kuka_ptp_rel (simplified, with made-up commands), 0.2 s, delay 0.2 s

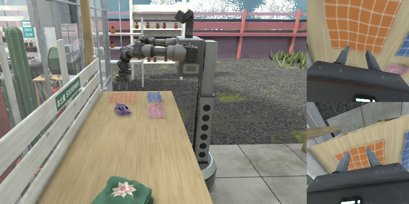R joints 95 27 -114 79 -70 8 53, 592 -269 913, 0 0 -100, -100 2 0, 51. L joints 93 -18 -120 47 -68 23 -113, 588 -45 912, 0 0 -100, -100 1 0, 50. Torso joints 773. Base. Camera 304 1778 1486, 1 -93 -36, -100 -1 0

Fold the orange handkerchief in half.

R: PTP_REL {A1 -0.78, A2 -1.55, A3 0.11, A4 -0.91, A5 0.30, A6 -0.32, A7 0.26}
L: PTP_REL {A1 -0.40, A2 2.55, A3 1.28, A4 3.48, A5 0.30, A6 -2.44, A7 1.62}
